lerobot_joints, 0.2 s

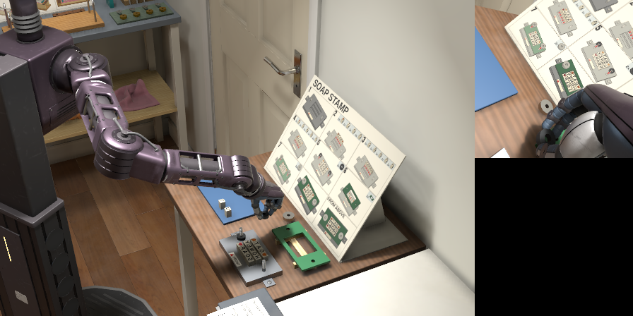R joints 94 132 -113 93 111 -38 -41, 154 -595 75, 0 0 -100, 97 -22 0, 14, tips 12 25 104, 21 52 105, 5 52 105, -8 34 49, -18 34 44. Torso joints 719. Base. Camera -953 -1270 1140, 68 46 -57, 55 -84 -3
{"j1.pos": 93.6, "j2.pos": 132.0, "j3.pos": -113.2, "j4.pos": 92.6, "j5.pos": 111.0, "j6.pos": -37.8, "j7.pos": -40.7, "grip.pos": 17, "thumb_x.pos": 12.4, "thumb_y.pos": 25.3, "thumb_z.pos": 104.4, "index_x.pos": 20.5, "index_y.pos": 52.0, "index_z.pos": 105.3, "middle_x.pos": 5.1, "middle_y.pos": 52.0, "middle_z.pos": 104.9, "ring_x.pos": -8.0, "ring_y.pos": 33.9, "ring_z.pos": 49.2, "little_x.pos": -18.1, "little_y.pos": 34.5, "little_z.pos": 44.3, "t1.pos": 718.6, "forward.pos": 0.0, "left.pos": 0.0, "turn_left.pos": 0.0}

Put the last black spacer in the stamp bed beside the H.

{"j1.pos": 93.3, "j2.pos": 136.2, "j3.pos": -111.7, "j4.pos": 86.9, "j5.pos": 112.7, "j6.pos": -38.6, "j7.pos": -40.0, "grip.pos": 0, "thumb_x.pos": 13.3, "thumb_y.pos": 37.2, "thumb_z.pos": 101.2, "index_x.pos": 19.4, "index_y.pos": 47.0, "index_z.pos": 103.7, "middle_x.pos": 5.0, "middle_y.pos": 47.1, "middle_z.pos": 102.9, "ring_x.pos": -8.1, "ring_y.pos": 34.4, "ring_z.pos": 48.4, "little_x.pos": -18.0, "little_y.pos": 34.9, "little_z.pos": 43.4, "t1.pos": 718.6, "forward.pos": -0.2, "left.pos": -0.1, "turn_left.pos": 0.0}
